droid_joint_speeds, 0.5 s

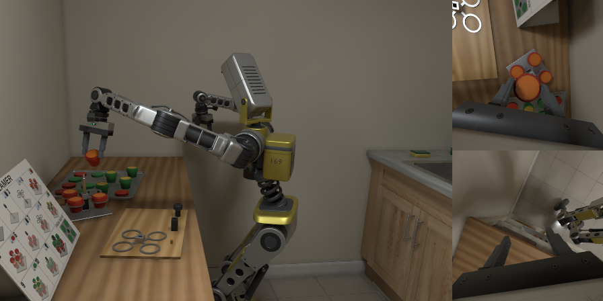R joints 120 67 -102 106 -78 111 155, 377 -354 181, -9 -15 -98, -90 44 2, 72. L joints 119 37 -110 55 -82 99 106, 566 366 236, 10 19 -98, 99 4 11, 54. Torso joints 363. Base. Camera -250 1559 607, 25 -94 -24, -96 -27 4

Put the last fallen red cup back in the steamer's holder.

[0.00, 0.00, 0.00, 0.00, 0.00, 0.00, 0.00, 0.35, -0.25, -0.57, -0.26, -0.14, -0.41, -0.09, -0.08, 0.53, 0.000, 0.000, 0.000, 0.000]
